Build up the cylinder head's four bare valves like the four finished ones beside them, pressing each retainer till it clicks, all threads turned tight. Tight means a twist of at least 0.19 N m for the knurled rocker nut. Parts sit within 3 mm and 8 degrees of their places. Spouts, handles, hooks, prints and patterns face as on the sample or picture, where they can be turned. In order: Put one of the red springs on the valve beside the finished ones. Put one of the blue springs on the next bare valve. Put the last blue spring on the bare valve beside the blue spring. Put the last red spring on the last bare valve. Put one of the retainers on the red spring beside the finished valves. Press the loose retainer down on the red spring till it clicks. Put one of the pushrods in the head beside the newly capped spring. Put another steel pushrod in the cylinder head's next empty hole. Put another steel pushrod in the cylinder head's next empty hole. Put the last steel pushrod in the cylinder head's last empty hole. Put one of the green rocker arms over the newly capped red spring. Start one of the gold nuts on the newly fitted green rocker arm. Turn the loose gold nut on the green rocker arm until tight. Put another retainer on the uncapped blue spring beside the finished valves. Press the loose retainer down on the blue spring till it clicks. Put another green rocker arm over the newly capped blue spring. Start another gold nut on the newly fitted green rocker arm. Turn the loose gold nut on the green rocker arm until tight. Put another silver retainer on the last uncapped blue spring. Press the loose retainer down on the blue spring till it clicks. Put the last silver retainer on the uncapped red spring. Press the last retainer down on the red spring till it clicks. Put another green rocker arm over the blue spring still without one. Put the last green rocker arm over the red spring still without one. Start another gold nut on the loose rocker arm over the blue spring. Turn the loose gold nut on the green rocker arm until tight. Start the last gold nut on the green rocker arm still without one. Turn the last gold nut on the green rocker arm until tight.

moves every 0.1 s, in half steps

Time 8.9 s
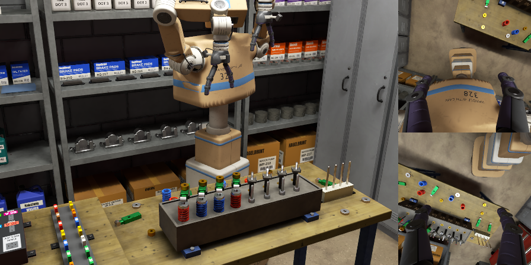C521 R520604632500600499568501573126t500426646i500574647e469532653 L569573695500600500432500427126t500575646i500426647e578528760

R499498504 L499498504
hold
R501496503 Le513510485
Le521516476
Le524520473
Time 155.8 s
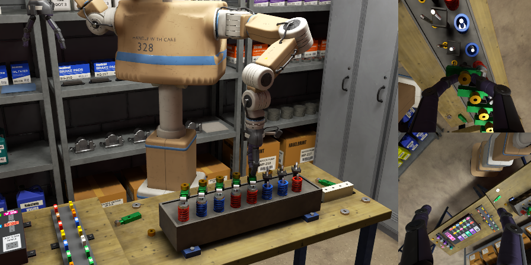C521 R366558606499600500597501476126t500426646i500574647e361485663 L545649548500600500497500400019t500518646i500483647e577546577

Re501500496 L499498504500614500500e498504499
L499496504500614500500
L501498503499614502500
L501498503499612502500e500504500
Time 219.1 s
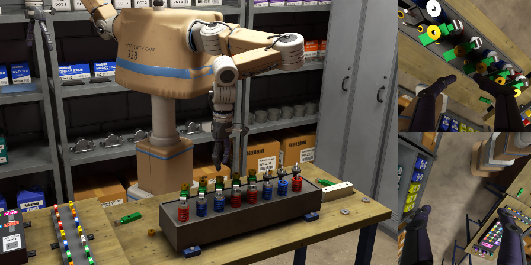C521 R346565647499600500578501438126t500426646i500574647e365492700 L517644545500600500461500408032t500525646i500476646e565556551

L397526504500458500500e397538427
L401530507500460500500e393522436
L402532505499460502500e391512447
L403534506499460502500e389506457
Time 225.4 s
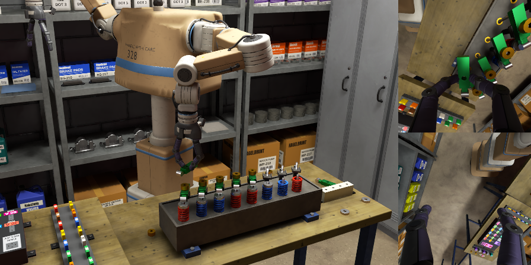C521 R346565647500600500578501438126t500426646i500574647e365492700 L495642539499600500586501449016t500515645i500483646e545553537

L608486509501478498500
L605490514501478498500
L606492519501478498500
L605496524500478500500
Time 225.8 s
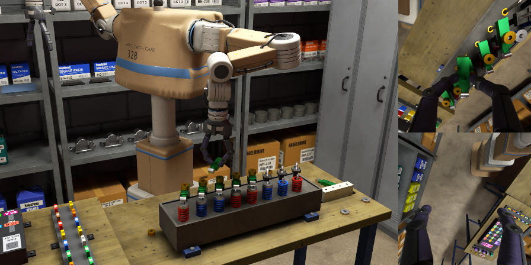C521 R346565647500600500578501438126t500426646i500574647e365492700 L518640541499600500593501464016t500515645i500483646e567554552

L606498527498478499500
Re499500497 L604502533499478497500e565490596
L600506535501478498500e552468594
L594508533501480498500e538458582
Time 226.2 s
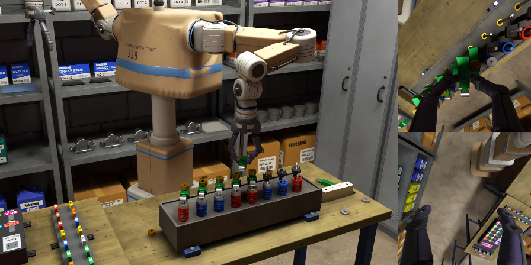C521 R346565647499600500578501438126t500426646i500574647e365492700 L540641547499600500598501479016t500515645i500483646e582552573

L581508531498482499500e524460570
L564508527498486499500e516470555
L553510525498488499500
L540512520500492500500
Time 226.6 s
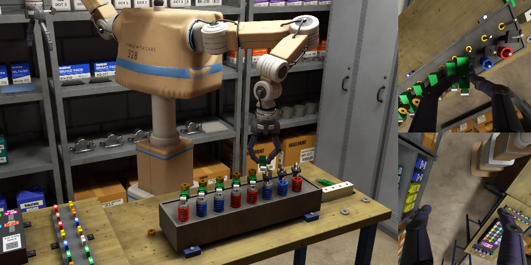C521 R346565647499600500578501438126t500426646i500574647e365492700 L555644553500600500600500490016t500515645i500483646e586545586

L527514517500494500500
L512508511
L504500505
hold
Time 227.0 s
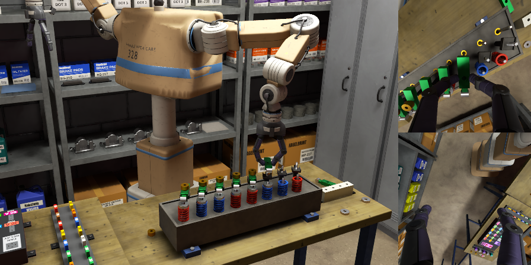C521 R346565647499600500578501438126t500426646i500574647e365492700 L559646555500600500600500493016t500515645i500483646e587545589

hold
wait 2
L498496503
L497496505
hold
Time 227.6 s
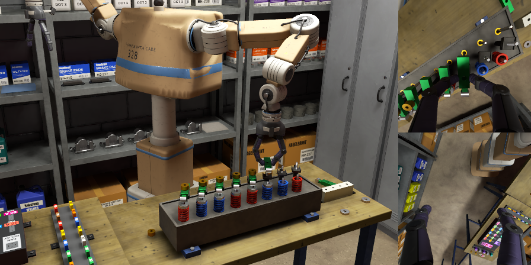C521 R346565647499600500578501438126t500426646i500574647e365492700 L558646555500600500600500493016t500515645i500483646e587545588

hold
hold
L502502501
L502508501
L502518501
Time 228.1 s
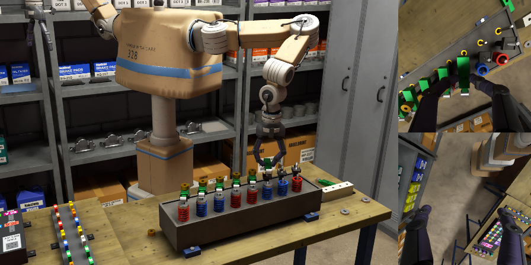C521 R346565647499600500578501438126t500426646i500574647e365492700 L558647554500600500600500493016t500515645i500483646e587545588

L501528503
L499530504
L499524504
L501510503
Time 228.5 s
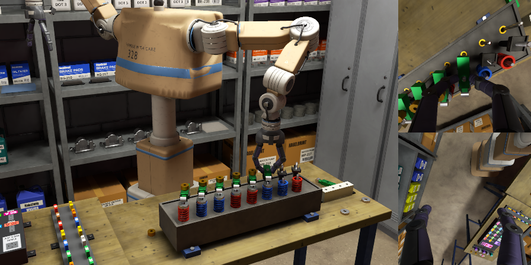C521 R346565646499600500578501438126t500426646i500574647e365492700 L559653555500600500600500493016t500515645i500483646e586547585

hold
hold
hold
L499498502t500485493i500524489
L499500502500502500500t500495498i500509497
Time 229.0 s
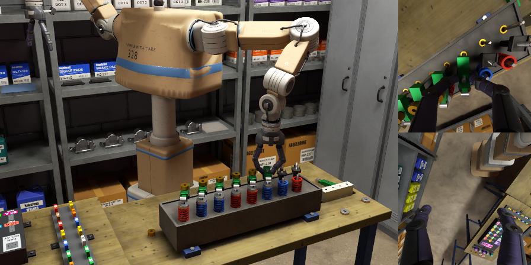C521 R346565647499600500578501438126t500426646i500574647e365492700 L559654555500600500600500493016t500515645i500483646e586548585

Lt500501500i500499500
Lt500502500i500496500
Lt500504500i500494501
Lt500508500i500492500
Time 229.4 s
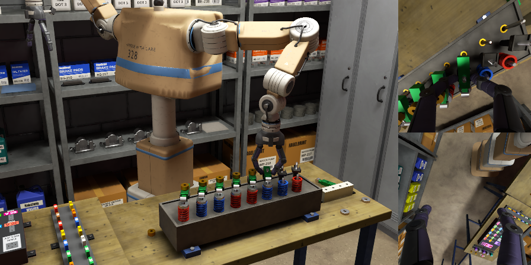C521 R346565647499600500578501438126t500426646i500574647e365492700 L558654554500600500600500492025t500520646i500479646e586548584

Li500494500
Li500497500
hold
hold
L501496503
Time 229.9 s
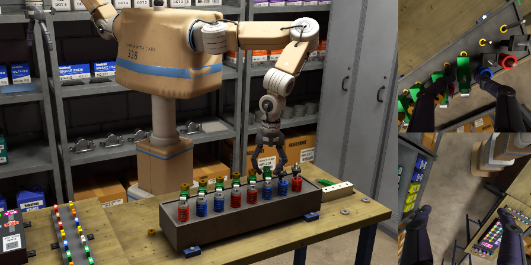C521 R346565647499600500578501438126t500426646i500574647e365492700 L559654554500600500600500492035t500526646i500474646e586548584

L501492503
L499486504
L499470504e503496514
L499452504e504488522
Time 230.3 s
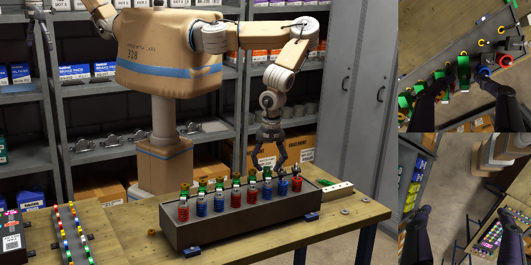C521 R346565647499600500578501438126t500426646i500574647e365492700 L559650555500600500600500492035t500526646i500474646e586547586

L499444502500498500500e504484522
L494446498500496500500
L477458484500486500500
L456474469500474500500
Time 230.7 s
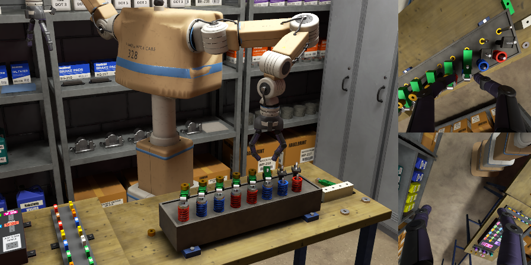C521 R346565647499600500578501438126t500426646i500574647e365492700 L555640552500600500600500500035t500526646i500474646e586544588

L434484455500464500500
L421488448500456500500
L411492449500452500500
L409496452500450500500
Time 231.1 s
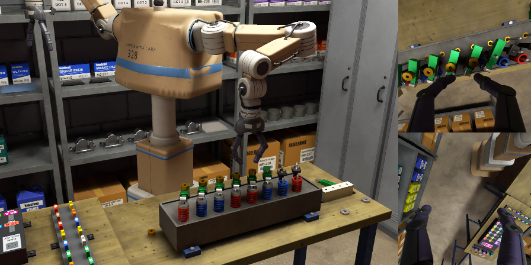C521 R346565646499600500578501438126t500426646i500574647e365492700 L538639541500600500595500531035t500526646i500475646e580548570

L409498456500450500500
L405500461500450500500
L403502465500450500500
L403502467497450501500
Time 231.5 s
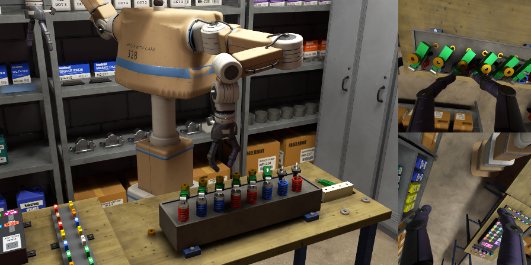C521 R346565647499600500578501438126t500426646i500574647e365492700 L518640532500600501577499563035t500526646i500475646e566554551

L402504473497450501500
L401508478499450502500e410520440
L399512484500450500500e404508446
L400514487500450500500e405492454
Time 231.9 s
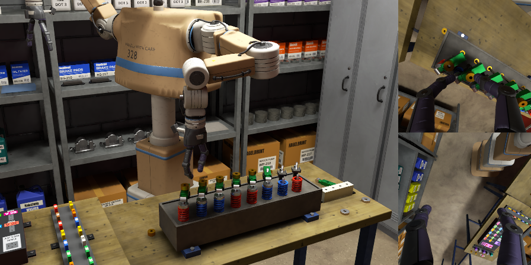C521 R346565647499600500578501438126t500426646i500574647e365492700 L496642527500600501550499587035t500526646i500475646e547558538

L402516491499450502500e402490462
L402520493497452501500e395490469
L408524500497456501500e397492477
L415528500499460502500e415524490
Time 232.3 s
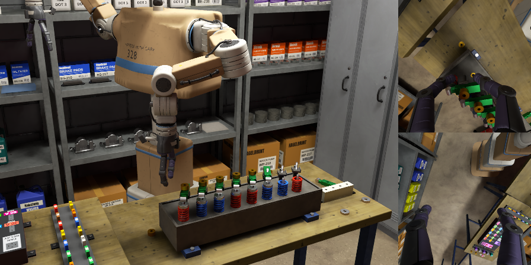C521 R346566647499600500578501438126t500426646i500574647e365492700 L475648526501600500518500598035t500526646i500475646e526556532

L428534502499466502500e433574502
L445538506499474502500e449596514
L464548507499480502500e461580517
L477560506499486502500
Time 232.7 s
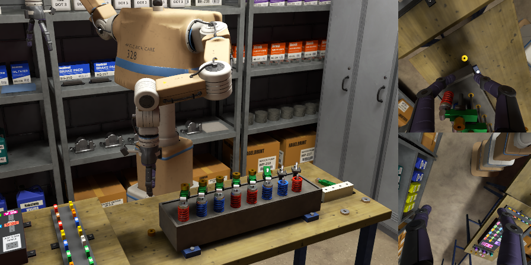C521 R346565647499600500578501438126t500426646i500574647e365492701 L464657526500600500499500600035t500526646i500475646e514572534

L488578504
L496592502
L503600499
L504600501
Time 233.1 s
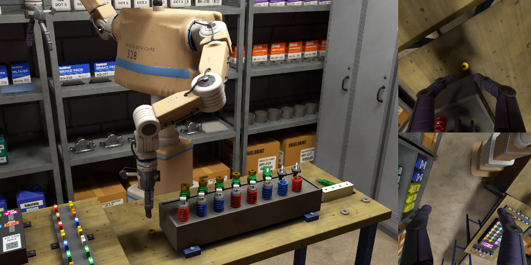C521 R346566647499600500578501438126t500426646i500574647e365492700 L463678526500600500497500600035t500526646i500475646e509582537

L503578502499500502500
L503554502
L502526501
hold
